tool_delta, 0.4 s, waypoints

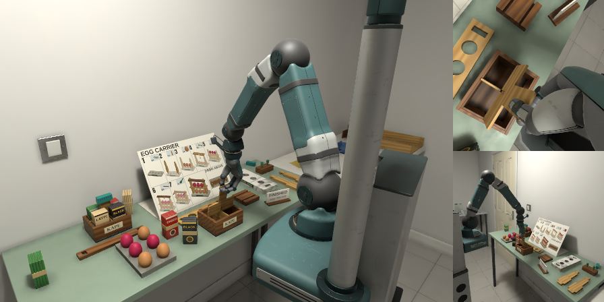R -13 521 1011, -51 80 -31, 68 60 42, 0, tips 39 56 115, 20 45 117, 5 43 114. Base. Camera 692, 0 34 94, 100 0 0

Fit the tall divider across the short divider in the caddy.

R507501503500500500500t491502500i500499499m500500500
